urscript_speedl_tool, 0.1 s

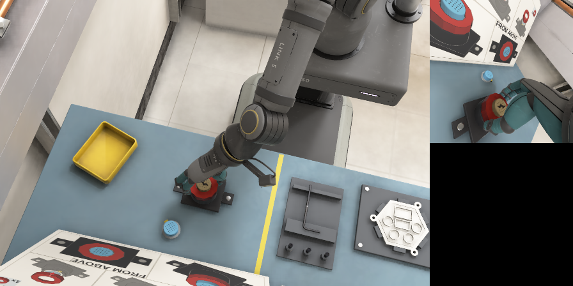R -2 880 312, 0 100 1, -96 0 -27, 49, tips 14 7 105, 17 70 105, 3 69 105. Base. Camera 929, 2 91 42, 100 -2 0

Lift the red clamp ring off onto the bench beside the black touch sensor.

speedl(in_tool([-0.003, -0.001, 0.010, 0.01, -0.03, -1.74]), a=5)
rq_move(148)
set_thumb([0.006, 0.089, -0.040])
set_index([0.000, -0.058, -0.021])
set_middle([0.003, -0.029, -0.011])
set_base([0.000, 0.000, 0.00])
